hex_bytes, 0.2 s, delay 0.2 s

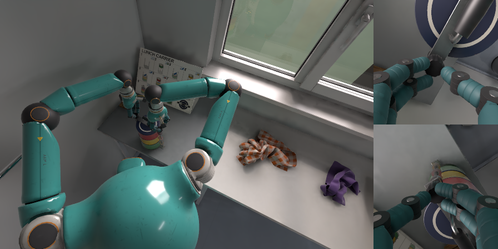R -104 772 469, 0 100 0, -87 0 -50, 8, tips 0 -15 145, 12 7 144, -12 14 147. L -234 771 547, 0 100 1, -10 1 -99, 10, tips 0 15 146, 12 -15 147, -12 -10 145. Base. Camera 997, 3 85 53, 100 -4 0

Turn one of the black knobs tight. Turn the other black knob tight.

8158068098117F6D6FDCA8008008008008218048008008007F77FB807811804D72E188008008008008008008007EF808800800800
